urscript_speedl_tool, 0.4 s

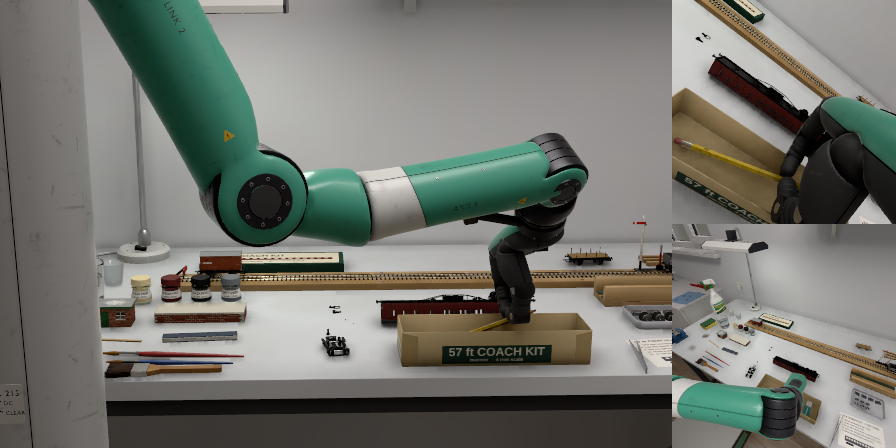R 246 428 1215, 5 100 0, -3 0 100, 0, tips 24 45 133, 28 67 136, 9 54 85. Camera 480, 0 23 97, 100 1 0

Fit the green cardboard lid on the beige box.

speedl(in_tool([0.000, 0.000, 0.000, 0.00, 0.00, 0.00]), a=5)
rq_move(240)
set_thumb([0.000, -0.012, 0.000])
set_index([-0.002, 0.022, 0.000])
set_middle([0.000, 0.000, 0.016])
